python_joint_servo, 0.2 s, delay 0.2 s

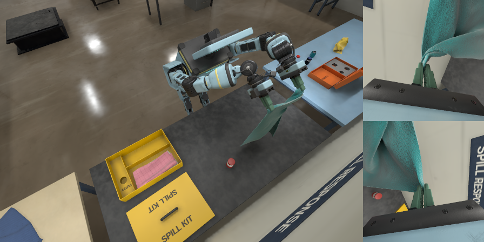R joints 145 12 -77 57 61 -78 -45, 716 -103 1350, 86 0 -51, 51 -1 86, 4. L joints 154 14 -94 59 76 -71 -43, 712 111 1349, 86 0 -51, -51 2 -86, 5. Torso joints 402. Base. Camera 902 -655 1973, -48 24 -85, 52 85 -6
right.servo_j([2.533, 0.214, -1.345, 1.002, 1.063, -1.365, -0.780])
right.gripper.move(0.004)
left.servo_j([2.680, 0.253, -1.646, 1.036, 1.322, -1.232, -0.753])
left.gripper.move(0.005)
torso.move(0.402)
base.move(0.000, 0.000, 0.000)

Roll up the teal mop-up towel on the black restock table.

right.servo_j([2.532, 0.215, -1.345, 1.005, 1.061, -1.364, -0.777])
right.gripper.move(0.005)
left.servo_j([2.683, 0.257, -1.653, 1.043, 1.319, -1.226, -0.999])
